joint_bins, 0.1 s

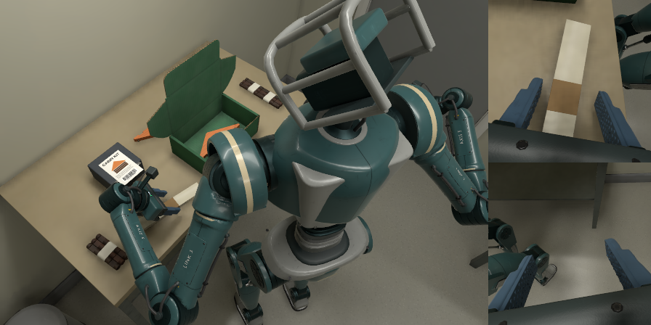R joints -51 26 69 138 -83 93 -53, 198 -378 140, 44 44 -79, 71 -70 1, 80. L joints -45 33 44 125 -92 91 -78, 212 352 40, 19 -58 -79, -95 -31 0, 62. Torso joints 439. Base. Camera -313 366 973, 51 -24 -82, -36 -93 5

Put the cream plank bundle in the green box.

128 128 128 128 128 128 128 186 129 127 124 126 125 125 126 144 128 128 128 128
